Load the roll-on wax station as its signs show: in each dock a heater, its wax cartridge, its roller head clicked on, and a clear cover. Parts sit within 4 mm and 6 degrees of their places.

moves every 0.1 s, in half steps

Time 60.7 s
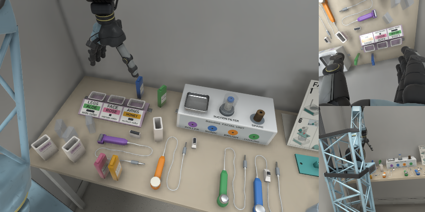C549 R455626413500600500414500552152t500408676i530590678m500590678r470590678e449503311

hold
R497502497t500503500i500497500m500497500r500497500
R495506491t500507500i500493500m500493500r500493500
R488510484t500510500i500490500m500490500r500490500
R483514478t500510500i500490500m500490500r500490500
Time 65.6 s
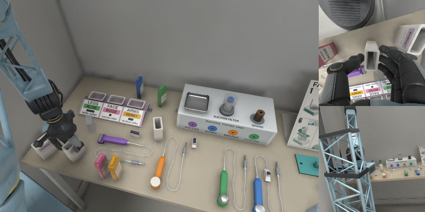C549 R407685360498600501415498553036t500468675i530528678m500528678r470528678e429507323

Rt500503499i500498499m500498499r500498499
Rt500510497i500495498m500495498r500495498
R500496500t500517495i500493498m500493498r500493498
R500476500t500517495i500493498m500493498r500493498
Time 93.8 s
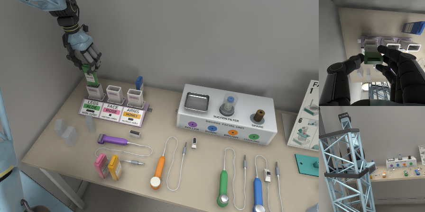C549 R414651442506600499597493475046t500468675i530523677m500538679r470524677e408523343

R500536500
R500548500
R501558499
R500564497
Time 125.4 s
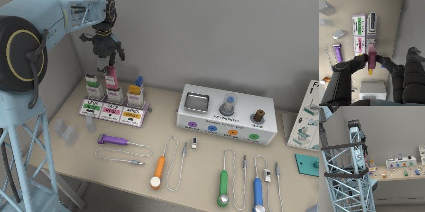C549 R441648434491599506525496597015t500480676i530606672m500518677r470595676e433549319

hold
R501504499503500500500
R503506500
R503508500501500499500
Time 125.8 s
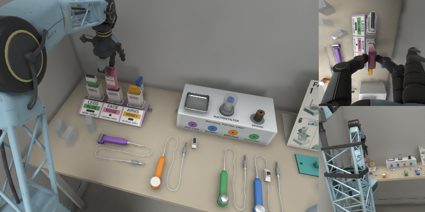C549 R441649434491599507525495597015t500480676i530606672m500518677r470595676e433549318

R501508501501500499500
R500512500
R499514499
R500524500
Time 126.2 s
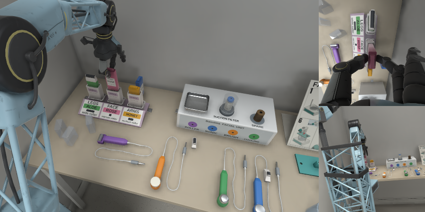C549 R441651434491599508525494597015t500480676i530606672m500518677r470595676e433549319

R500534500
R501548499
R500560500
R500564500
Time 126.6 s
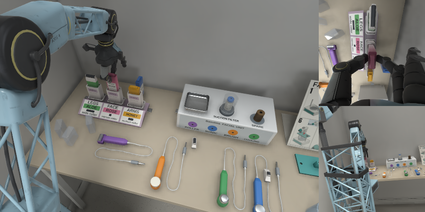C549 R441660434491599508525494597015t500480675i530606672m500518677r470595676e433550321

R501560499
R501550499
R501540499
R500524500
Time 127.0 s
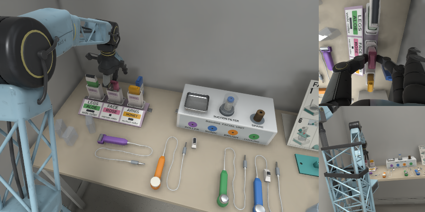C549 R441670434491599508525494597015t500480675i530606672m500518677r470595676e434552325

R501514499
hold
R500504500
hold
hold
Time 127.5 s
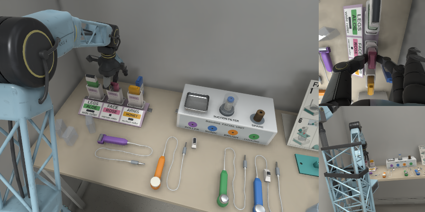C549 R441672434491599508525494597015t500480675i530606672m500518677r470595676e434553325

R501500499t500510497m500486495
R501498499t500503499i500501500m500495499
Rt500499500m500501500
hold
Rt500499500i500500501
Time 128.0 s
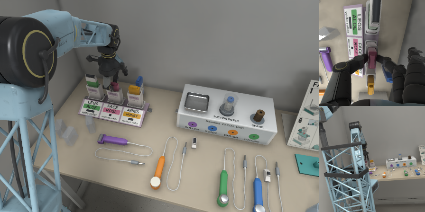C549 R441672434491599508525494597019t500478676i530606671m500520678r470595676e434553325

Rt500499500i500498502m500500499
Rt500497500i500499501m500502500
Rt500494500i500507495m500506500r500510495
R500496500r500519489
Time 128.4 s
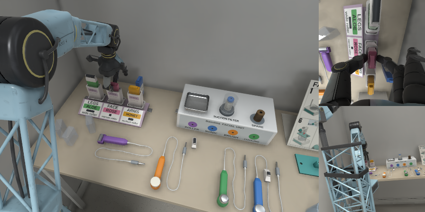C549 R442672434491599508525494597023t500476676i530606672m500522678r470596675e434553325

R500478500i500514489r500520488
R501456499i500511491r500519487
R512438492i500510492
R529434481i500508494r500508493
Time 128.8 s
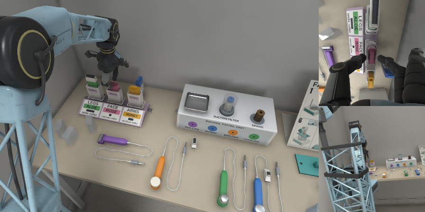C549 R442664433491599508525494597031t500472676i530613667m500526678r470620661e434551322

R561446463500484497500r500504496
R589462446499466496500i500505496r500503498
R605482434499454496500i500505496
R610494431497450494500i500506495r500501500
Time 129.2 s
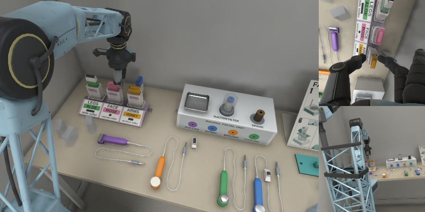C549 R458656423492599507506494600031t500472676i530619662m500526678r470625656e439547313

R611502428499448493500i500506495
R610504431499446493500
R612506430500446494500
R612506430502448493500
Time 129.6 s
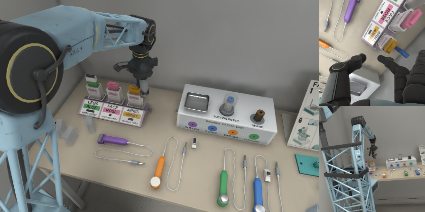C549 R481657409495600504468494594031t500472676i530624657m500526678r470625657e445544306

R612508430502448493500
R611510428502448493500
R610516431502448493500
R612522430505448493500
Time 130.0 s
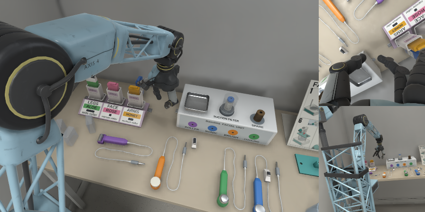C549 R504659394497600505435494576031t500472676i530625657m500526678r470625657e451543300

R608534431504450496500e532504490
R605544434504452496500
R596560439504456496500
R589576443504460496500
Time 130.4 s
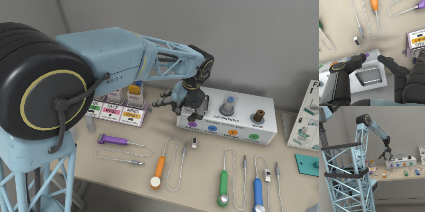C549 R525668381497600508413494549031t500472676i530625657m500526678r470625657e460545298

R568592456503474497500
R547596471
R525584485
R510562493
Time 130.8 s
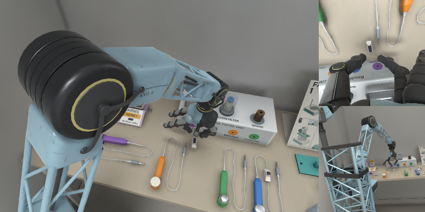C549 R536686374497600508408494539031t500472676i530625657m500526678r470625657e471550302

R503534497
R499512499
hold
hold
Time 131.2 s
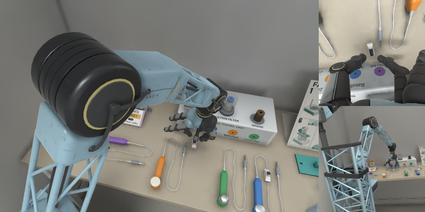C549 R536691373498600509408494539031t500472676i530625657m500526678r470625657e472551304

R499508499
R496518498500498500500
R496528498
R497532500t500502500m500499501
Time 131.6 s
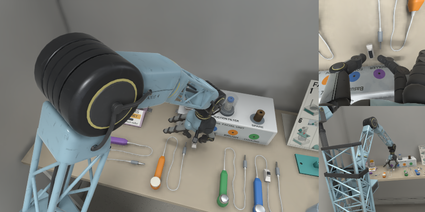C549 R536694373498600509408495538031t500472676i530625657m500526678r470625657e473552305

R499532499t500503499m500497499
R499528499t500511497i500497503m500485496r500497503
R500520500t500503500i500500499m500498500r500500499
R500512500t500503500i500500499m500498501r500500499
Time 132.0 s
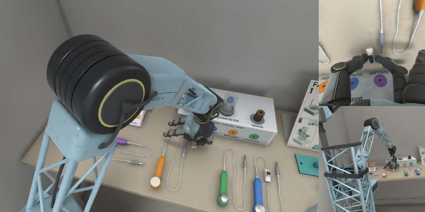C549 R536700373498600508408494538016t500478675i530623659m500518676r470623659e476554307

R500506500t500502501i500502498m500500502r500502498
Rt500503501
Rt500503501m500496501
Rt500501500i500499501m500496499
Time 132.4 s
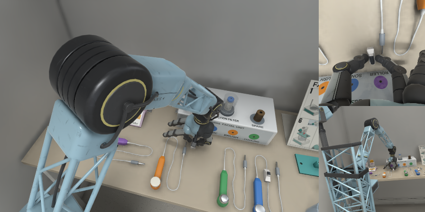C549 R536701373498600509408494538016t500479676i530625656m500519679r470625656e476554307

Rt500512495i500495505m500480491r500495505
Rt500523489i500493506m500465481r500493506
R500496500t500528485i500493506m500460476r500493506
R500476500t500527486i500492506r500492506
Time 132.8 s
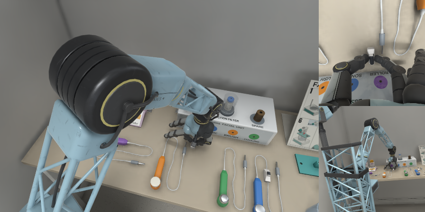C549 R536700373498600509408494538011t500481675i530618662m500515677r470619662e476554307

R500450500t500528486i500492506m500461477r500492506
R496418504i500492506r500492506
R488396508i500492505r500492505
R474386522500506500500i500492505r500492505
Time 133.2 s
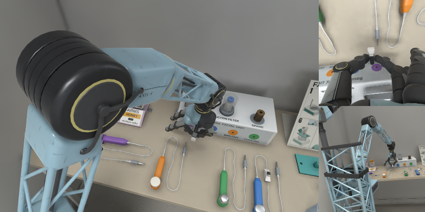C549 R534682374498600509408495539010t500482675i530609669m500516677r470609669e470549301

R459392535500516500500i500492505r500492505
R438420551499534501500i500492505r500492505
R425446561499552501500
R418466565499560501500
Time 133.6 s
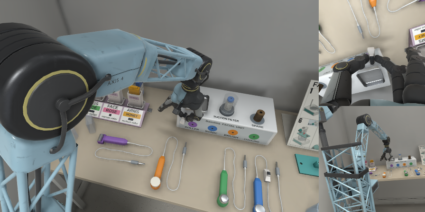C549 R521667385500600509422495562010t500482675i530600674m500516677r470600674e458545298

R417470566500562500500
R418472565500562500500
R419472566500560500500
R421472565500560500500
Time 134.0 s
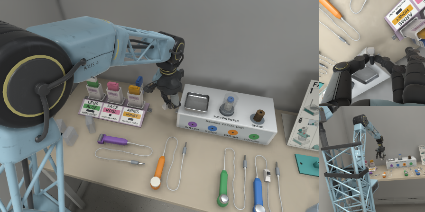C549 R505661398504600508455495589010t500482675i530600675m500516677r470600675e450544302

R421472565499562501500
R419474566501562501500
R417476566501562501500e462508535
R417478566500564500500
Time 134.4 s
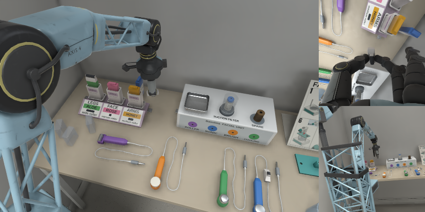C549 R488656411507600505498495600010t500482675i530599675m500516677r470600675e443545307

R415482570500564500500
R418492567500560500500
R421504562500552500500
R437518550500534500500
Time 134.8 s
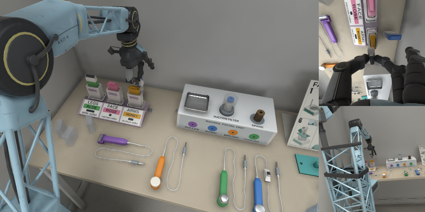C549 R471655425509600502538495592010t500482675i530599675m500516677r470600675e436548317

R462532532
R484526515501504501500
R494512505
R499502499
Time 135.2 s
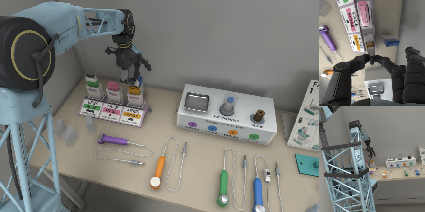C549 R468659428508600502541495591010t500482675i530599675m500516677r470600675e434551322

hold
hold
hold
R499502499500496500500
R500508497500492500500
